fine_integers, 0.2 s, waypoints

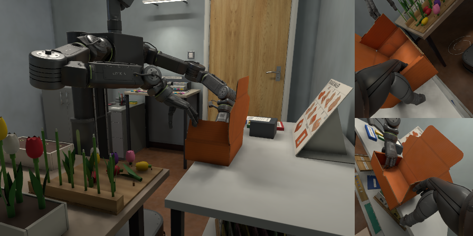R 452 -239 185, 7 7 -99, 91 40 10, 69, tips 13 -2 104, 18 79 106, 3 81 105, -11 82 102, -23 80 90. L 541 8 67, 1 6 -100, 7 100 6, 50, tips 13 -8 105, 18 -71 106, 3 -70 105, -10 -71 102, -24 -73 92. Base. Camera 723 -1075 413, -32 92 -23, 95 33 0
45247,-23908,18467,16961,26100,1537,6891,1255,-166,10449,1775,7896,10598,337,8074,10531,-1075,8154,10181,-2310,8041,8962,54053,794,6708,1027,31331,1002,5031,1264,-795,10452,1780,-7136,10553,347,-7036,10533,-1024,-7106,10215,-2355,-7256,9208,0,0,0

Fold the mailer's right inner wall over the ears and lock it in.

47171,-22192,17309,11125,28411,1097,7032,1263,-186,10445,1819,8144,10533,339,8090,10531,-1082,8173,10195,-2337,8176,8954,53978,908,6126,1077,31331,1210,5188,1272,-805,10454,1874,-7163,10571,324,-7324,10616,-1020,-7088,10215,-2394,-7241,9191,1,-6,-2
